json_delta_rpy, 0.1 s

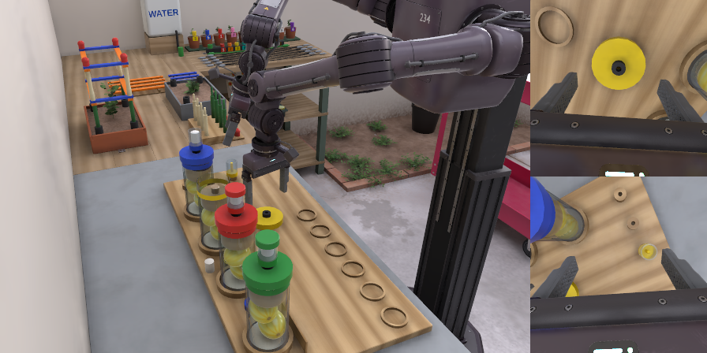R 544 -205 200, 33 -9 -94, -25 -97 0, 104. L 489 -20 101, 0 0 -100, 93 36 0, 99. Base. Camera 766 952 727, -24 -84 -49, -96 27 -1

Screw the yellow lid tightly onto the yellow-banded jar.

{"left": {"position": {"x": 0.0, "y": -0.4, "z": -6.4}}}
